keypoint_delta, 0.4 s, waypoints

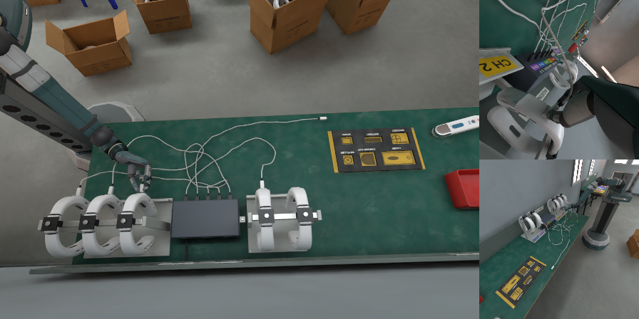R -361 809 185, 19 4 -98, 98 6 19, 1, tips 20 36 124, 16 59 126, 7 45 64. Base. Camera 989, -3 94 33, 100 3 0

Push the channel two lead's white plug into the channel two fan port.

R501500502504500502495499500t497505498i501496499m500499502 B500500500
